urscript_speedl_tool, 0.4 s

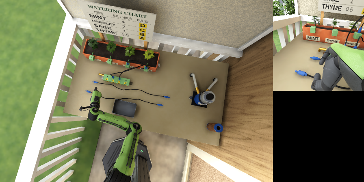R -341 1177 165, -40 88 26, 36 -10 93, 15, tips 17 26 107, 17 69 108, 6 43 74, -10 40 66. Base. Camera 1234, -1 99 16, 100 1 0

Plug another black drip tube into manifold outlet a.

speedl(in_tool([0.005, -0.013, 0.036, 0.08, 0.01, 0.05]), a=5)
rq_move(215)
set_thumb([0.000, 0.000, 0.000])
set_index([0.000, 0.000, 0.000])
set_middle([0.000, 0.000, 0.000])
set_ring([0.000, 0.000, 0.000])
set_base([0.000, 0.000, 0.000])
